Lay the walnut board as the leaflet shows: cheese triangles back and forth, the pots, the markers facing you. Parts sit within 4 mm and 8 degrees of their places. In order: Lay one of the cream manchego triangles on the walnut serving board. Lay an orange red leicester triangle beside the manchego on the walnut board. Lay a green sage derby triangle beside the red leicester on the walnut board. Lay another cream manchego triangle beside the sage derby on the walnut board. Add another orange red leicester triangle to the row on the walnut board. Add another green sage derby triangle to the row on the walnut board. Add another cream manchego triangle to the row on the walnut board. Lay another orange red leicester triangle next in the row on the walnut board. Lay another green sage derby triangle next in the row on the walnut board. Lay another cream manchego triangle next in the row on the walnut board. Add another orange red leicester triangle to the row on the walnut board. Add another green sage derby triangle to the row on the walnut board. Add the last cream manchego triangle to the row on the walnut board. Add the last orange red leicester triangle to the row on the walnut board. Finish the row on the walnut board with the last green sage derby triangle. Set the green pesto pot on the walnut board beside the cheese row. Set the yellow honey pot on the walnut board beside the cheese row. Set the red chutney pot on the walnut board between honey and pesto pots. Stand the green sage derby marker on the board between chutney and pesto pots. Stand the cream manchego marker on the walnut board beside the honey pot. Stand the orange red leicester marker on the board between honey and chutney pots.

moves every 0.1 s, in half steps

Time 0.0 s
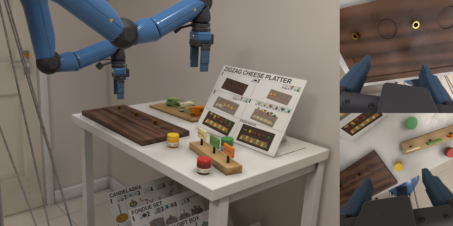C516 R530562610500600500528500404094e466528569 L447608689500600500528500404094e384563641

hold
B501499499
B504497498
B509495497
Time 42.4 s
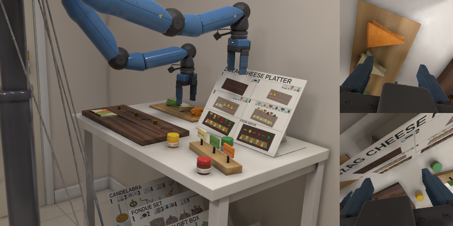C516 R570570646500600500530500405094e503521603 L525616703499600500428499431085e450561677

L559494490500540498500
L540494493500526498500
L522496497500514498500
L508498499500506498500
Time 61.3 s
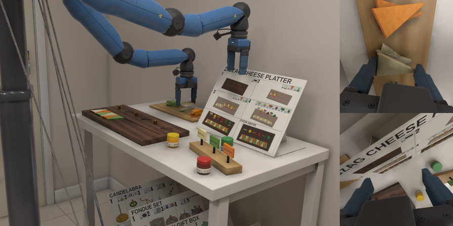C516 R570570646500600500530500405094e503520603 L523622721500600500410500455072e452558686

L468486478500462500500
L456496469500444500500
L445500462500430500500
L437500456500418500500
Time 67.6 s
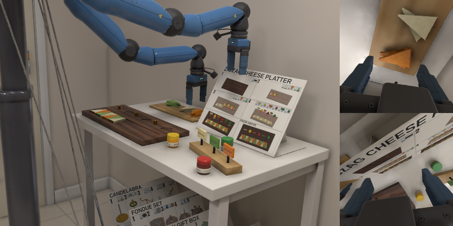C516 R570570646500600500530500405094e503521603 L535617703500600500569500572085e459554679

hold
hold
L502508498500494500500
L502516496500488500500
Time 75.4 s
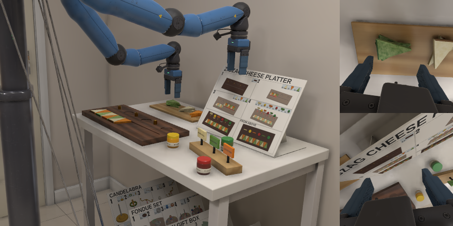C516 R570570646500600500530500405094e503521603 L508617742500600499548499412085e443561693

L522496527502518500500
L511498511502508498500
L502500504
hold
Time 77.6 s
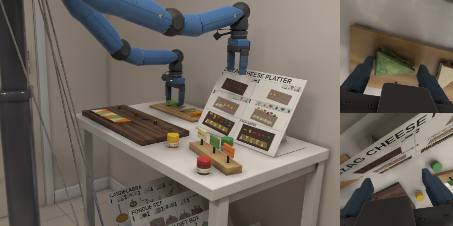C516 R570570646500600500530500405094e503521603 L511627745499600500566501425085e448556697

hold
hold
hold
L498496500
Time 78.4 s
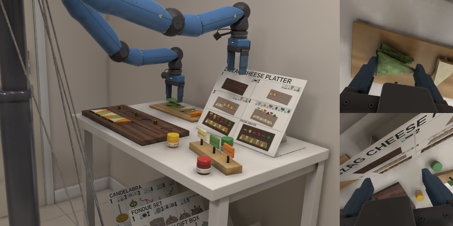C516 R570570646500600500530500405094e503520603 L510623743500600501568501427072e446558695

L466482446500474500500
L453492423498462500500
L443498404498454500500
L437500394500448500500
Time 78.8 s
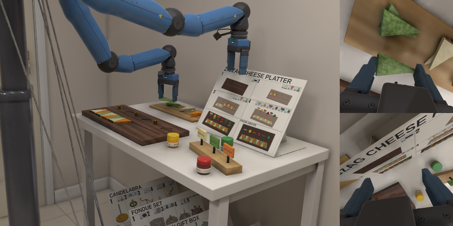C516 R570570646500600500530500405094e503520603 L500621727500600500585500448071e434569683

L432500388498446500500
L430502388498446500500
L432504388498446502500
L432504388498444502500
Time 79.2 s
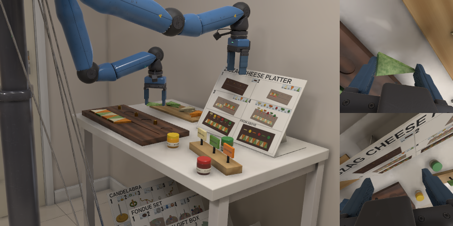C516 R570570646500600500530500405094e503520603 L485621703500600501599500486072e415578668

L432506386498444500500
L432508386498446500500
L432510388498446500500
L435510392498446500500
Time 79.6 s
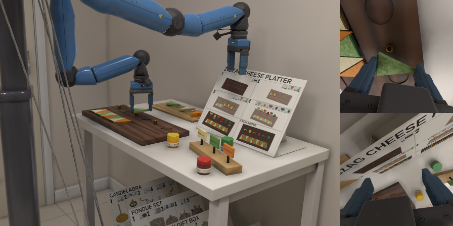C516 R570570646500600500530500405094e503520603 L471622679500600501596500528072e395580659

L439510400498450500500
L448508415498458500500
L462506436498468500500
L475504458498478500500
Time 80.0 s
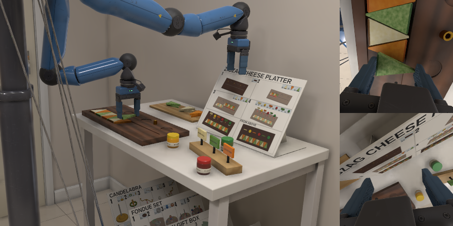C516 R570570646500600500530500405094e503520603 L459623660500600501583500556072e380578660

L488504477
L495502490498496500500
hold
hold
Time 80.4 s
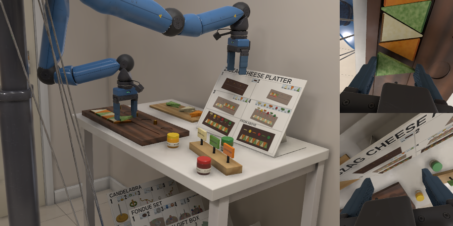C516 R570570646500600500530500405094e503520603 L458624657500600499579500561072e379577660

L498508500502500502500
L498516500
L500520502
L500518502
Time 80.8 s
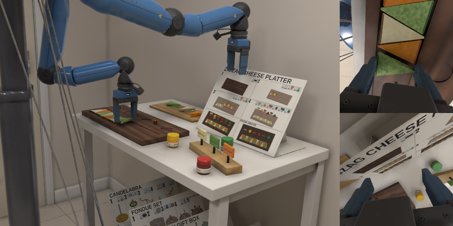C516 R570570646500600500530500405094e503521603 L458627658499600500579500561072e379577661

L496514500
L496510500
L498506502
L498504502500500500514
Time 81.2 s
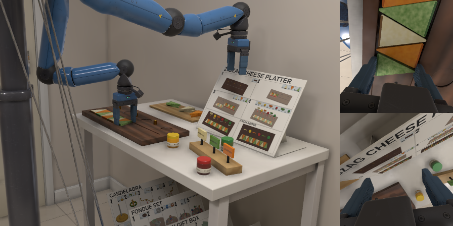C516 R570570646500600500530500405094e503521603 L457629658499600500580500561072e378577660

hold
hold
hold
hold
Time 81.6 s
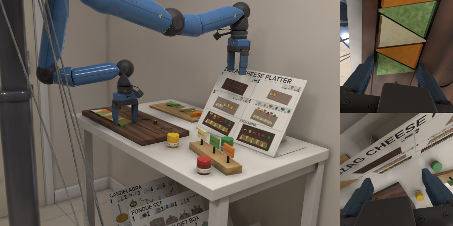C516 R570570646500600500530500405094e503521603 L457629658500600500579500561086e378577660

hold
L498500498
L498496500
L502488502
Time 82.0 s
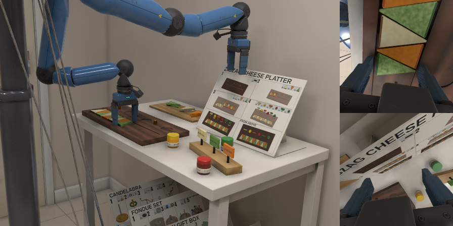C516 R570570646500600500530500405094e503521603 L457629658499600500580500561086e378577660

L511478511
L524470522
L543474539
L562486558500502500500
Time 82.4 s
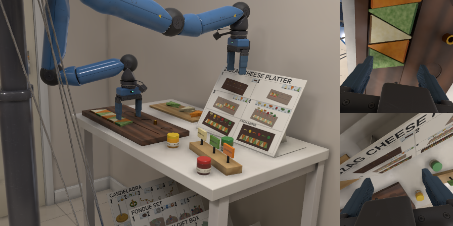C516 R570570646500600500530500405094e503521603 L462624663500600500579500561086e384578659

L579494575
L590496584
L594494588
L596492590
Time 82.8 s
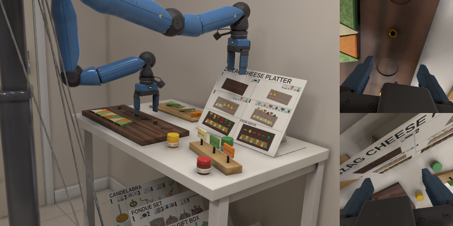C516 R570570646500600500530500405094e503521603 L481623681499600500580501560086e405579661

L596492590
L594490588502502500500
L594490588
L594490588
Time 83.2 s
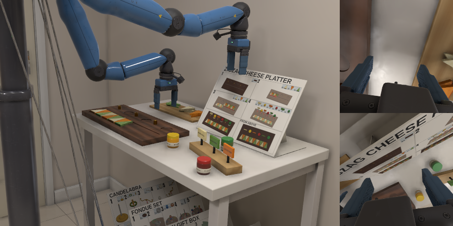C516 R570570646500600500530500405094e503521603 L502621700499600500580501559086e429574672

L592490586
L586492580
L568494564502502498500
L551494547
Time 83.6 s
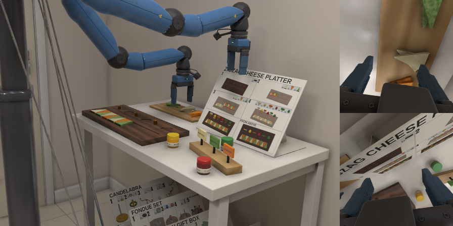C516 R570570646500600500530500405094e503521603 L520620718499600500581501559086e448561683

L532496526
L515496511
L504498504
hold
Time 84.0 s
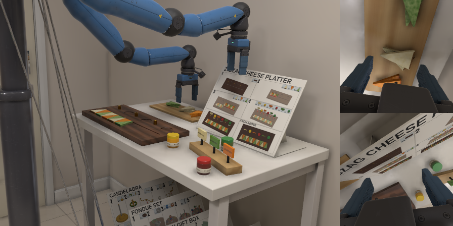C516 R570570646500600500530500405094e503521603 L525619722499600500581500559086e453556686

hold
hold
L500508500
L500516500
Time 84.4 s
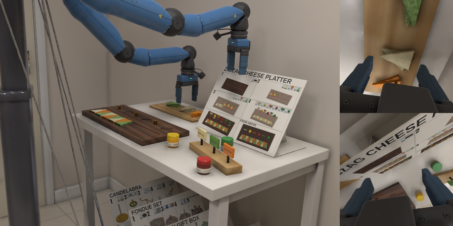C516 R570570646500600500530500405094e503521603 L525620722499600501581500559086e453556686

L498522498
L498526498500500498500
L500528500
L498528500
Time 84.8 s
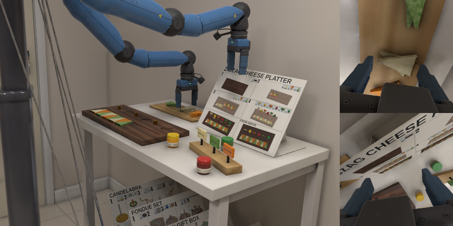C516 R570570646500600500530500405094e503521603 L524626722500600500581500559086e453556686

L500520500
L500514500
L500508500
L500504498500500500485
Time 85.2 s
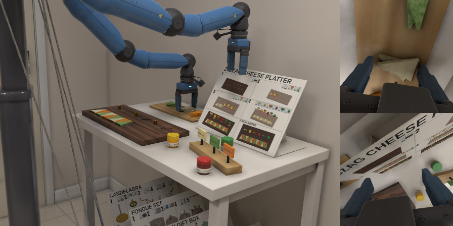C516 R570570646500600500530500405094e503521603 L524630722500600500581500559086e454556687

hold
hold
hold
L498498500
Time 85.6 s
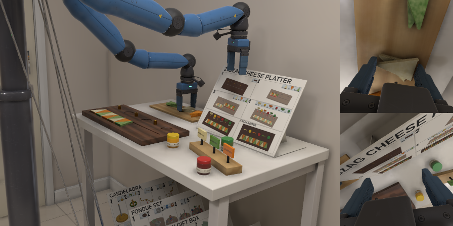C516 R570570646500600500530500405094e503521603 L524629721500600500581500559072e454556687

L498494500
L498488498
L489478489
L478470475
